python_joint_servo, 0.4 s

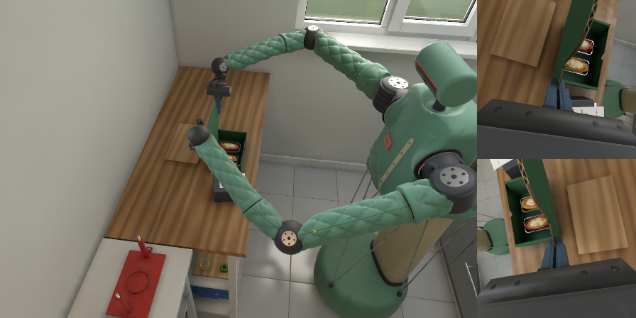R joints 93 70 -97 93 116 -69 -59, 798 -488 171, 12 49 -86, 97 -25 -1, 2. L joints 68 5 -58 73 -100 88 -43, 862 -225 169, -11 -49 -87, -98 21 1, 2. Torso joints 701. Base. Camera 836 855 1274, -7 -67 -73, -99 10 0
right.servo_j([1.622, 1.229, -1.691, 1.620, 2.031, -1.196, -1.035])
right.gripper.move(0.002)
left.servo_j([1.192, 0.089, -1.011, 1.275, -1.748, 1.534, -0.749])
left.gripper.move(0.002)
torso.move(0.701)
base.move(0.000, 0.000, 0.000)

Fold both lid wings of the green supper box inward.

right.servo_j([1.630, 1.278, -1.699, 1.716, 1.919, -1.077, -0.739])
right.gripper.move(0.005)
left.servo_j([1.170, 0.125, -1.024, 1.384, -1.852, 1.465, -0.466])
left.gripper.move(0.005)
